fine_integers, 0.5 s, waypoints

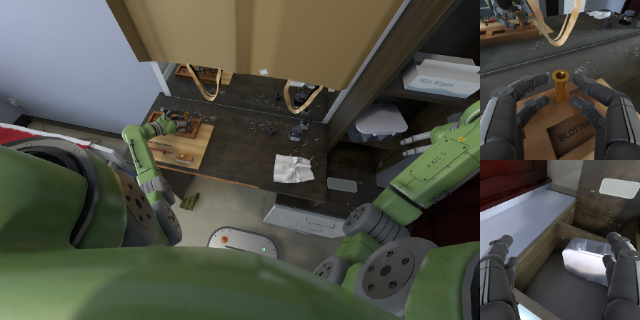R 513 -503 295, 39 -39 -84, -11 88 -46, 126, tips 18 -74 147, 18 74 147, -18 74 147, -18 -74 147. L 603 398 68, 81 -39 -43, -44 -90 -1, 33, tips 18 25 146, 18 -24 146, -18 -24 146, -18 24 147. Base. Camera 95 15 772, 44 10 -89, 22 -98 0
51257,-50277,29481,-2801,26914,-6285,12610,1842,-7385,14667,1842,7365,14673,-1842,7365,14673,-1842,-7367,14672,60346,39841,6803,24081,-5743,15292,3287,1843,2460,14611,1842,-2427,14612,-1842,-2376,14608,-1842,2436,14655,0,0,0

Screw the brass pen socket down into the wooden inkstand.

51202,-50412,29438,-2796,26911,-6254,12610,1842,-7382,14668,1842,7362,14674,-1842,7362,14674,-1842,-7363,14674,59626,39041,7850,30185,1401,9450,3303,1843,2459,14617,1842,-2486,14605,-1842,-2363,14596,-1842,2485,14661,-8,-4,-2
